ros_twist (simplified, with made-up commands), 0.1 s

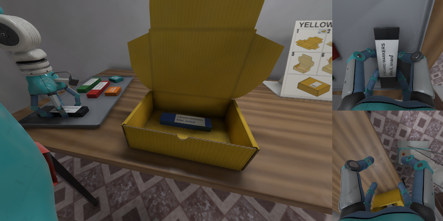R 407 -198 924, 0 -1 -100, -72 70 0, 79, tips 0 -46 123, 46 0 123, 0 46 123, -46 0 123. L 164 520 798, -1 1 -100, -13 -99 0, 51, tips 0 31 123, 34 0 122, 0 -33 123, -32 0 122. Base. Head 40 36. Camera 144 56 1022, 62 52 -58, 64 -77 0

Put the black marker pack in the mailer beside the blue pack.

right_twist: {linear: {x: 0.000, y: 0.000, z: 0.000}, angular: {x: 0.00, y: 0.00, z: 0.00}}
right_gripper: {position: 0.080}
right_thumb: {thumb_x: 0.000, thumb_y: 0.000, thumb_z: 0.000}
right_index: {index_x: 0.000, index_y: 0.000, index_z: 0.000}
right_middle: {middle_x: 0.000, middle_y: 0.000, middle_z: 0.000}
right_ring: {ring_x: 0.000, ring_y: 0.000, ring_z: 0.000}
left_twist: {linear: {x: 0.005, y: 0.000, z: 0.087}, angular: {x: 0.00, y: 0.00, z: 0.00}}
left_gripper: {position: 0.036}
left_thumb: {thumb_x: 0.000, thumb_y: 0.000, thumb_z: 0.000}
left_index: {index_x: 0.000, index_y: 0.000, index_z: 0.000}
left_middle: {middle_x: 0.000, middle_y: 0.000, middle_z: 0.000}
left_ring: {ring_x: 0.000, ring_y: 0.000, ring_z: 0.000}
cmd_vel: {linear: {x: 0.000, y: 0.000}, angular: {z: 0.00}}
head: {pan: 0.00, tilt: 0.00}
